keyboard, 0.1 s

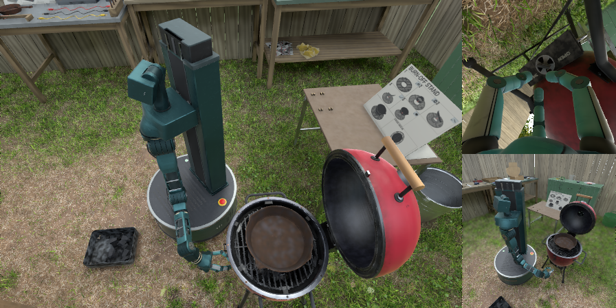R -41 1298 349, 95 31 -6, 31 -89 35, 29, tips 0 -23 153, 20 11 152, -20 11 153. Base. Camera 1465, -2 77 64, 100 2 0

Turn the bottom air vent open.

> a9 r2
